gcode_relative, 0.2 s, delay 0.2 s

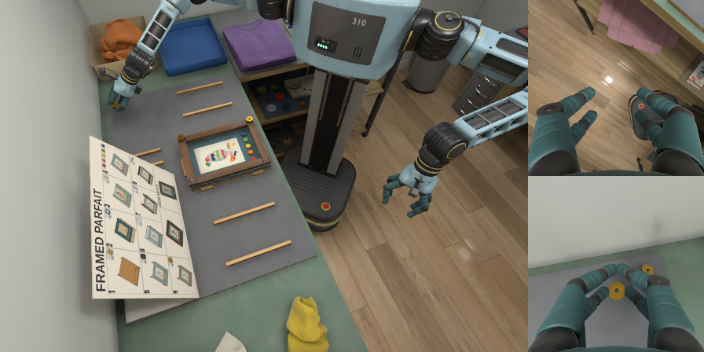R 407 -726 865, 38 -55 -74, -83 -56 0, 0, tips 18 -5 131, 19 7 131, -19 20 131, -19 -18 131. L 402 312 905, 24 -4 -97, -17 -99 0, 55, tips 19 35 131, 19 -35 131, -19 -35 131, -19 35 131. Base. Camera 908 134 1636, -49 -24 -84, -43 90 -1

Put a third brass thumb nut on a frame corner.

T1 G91 G1 X17.0 Y50.6 Z3.0 A-0.1 B0.1 C-1.0 S0.0
T2 G91 G1 X0.0 Y0.0 Z0.0 A0.0 B0.0 C0.0 S55.3
